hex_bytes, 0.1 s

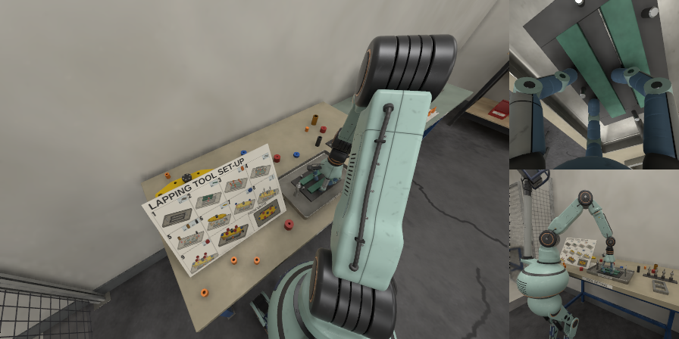R 303 663 475, -3 100 1, 40 0 92, 50, tips 0 -33 147, 29 17 146, -28 16 146. Base. Camera 694, 0 77 64, 100 0 0

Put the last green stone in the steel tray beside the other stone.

7F97FB7BE800800800A3880082A8007E87F38008287EA800800800800
